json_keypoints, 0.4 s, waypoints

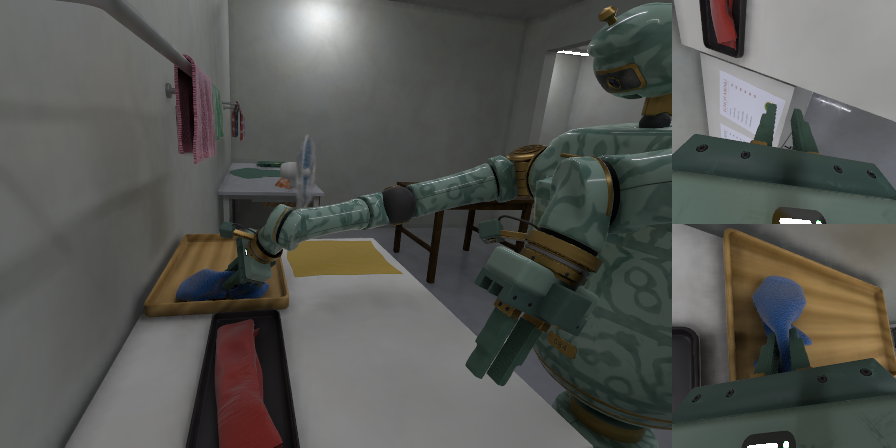R 749 -303 51, 57 -45 -69, 10 -80 60, 16. L 447 171 147, 42 1 -91, -91 -1 -42, 22. Base. Camera 694 453 386, -23 -94 -26, -97 22 6
{"right": {"points": [680.8, -249.0, 134.3, 746.9, -288.7, 40.6, 750.3, -317.0, 61.8]}, "left": {"points": [396.6, 169.8, 255.6, 427.5, 171.0, 137.8, 465.8, 171.5, 155.4]}, "base": [0.0, 0.0, 0.000]}

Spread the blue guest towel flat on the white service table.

{"right": {"points": [678.9, -275.4, 179.8, 742.4, -304.8, 80.8, 744.7, -334.5, 96.9]}, "left": {"points": [396.4, 169.8, 255.7, 427.4, 171.0, 137.9, 465.7, 171.4, 155.5]}, "base": [0.6, 0.3, 0.000]}
